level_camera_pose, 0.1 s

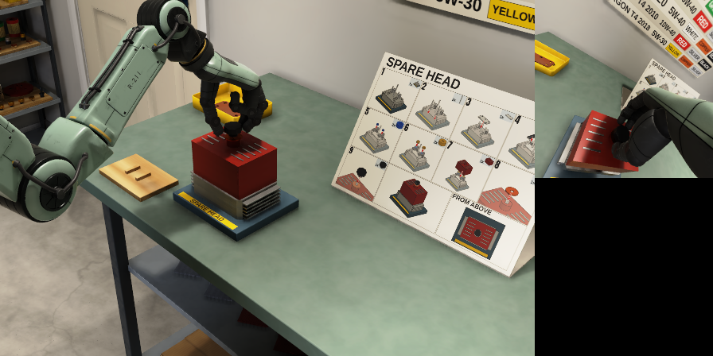R -69 597 1154, 0 100 -1, 89 0 45, 37, tips 19 28 148, 31 84 151, 8 83 150, -13 51 69. Base. Camera 785, 0 53 85, 100 0 0
R483649538500600499589500545037t500500500i500500500m500500500r500500500 B500500500

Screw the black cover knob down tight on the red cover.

R483649538500600500570500572042t500498500i500503500m500504500r500497508
